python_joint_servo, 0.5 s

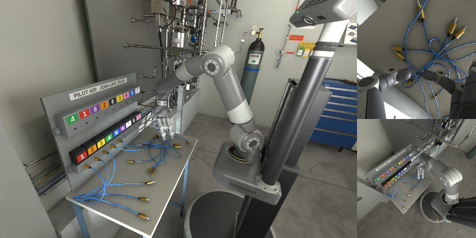R joints -36 26 -51 109 -128 -68 18, 565 -16 820, 4 13 -99, -86 50 3, 22, tips 0 -24 158, 30 121 160, 0 22 160, -30 124 157. Torso joints 561. Camera 97 750 1353, 36 -82 -45, -90 -43 6
arm.servo_j([-0.624, 0.456, -0.890, 1.904, -2.235, -1.179, 0.307])
arm.gripper.move(0.022)
arm.move_thumb(0.000, -0.024, 0.158)
arm.move_index(0.030, 0.121, 0.160)
arm.move_middle(0.000, 0.022, 0.160)
arm.move_ring(-0.030, 0.124, 0.157)
torso.move(0.561)

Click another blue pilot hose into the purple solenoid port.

arm.servo_j([-0.706, 0.605, -0.886, 1.783, -2.113, -1.172, 0.849])
arm.move_index(0.030, 0.126, 0.156)
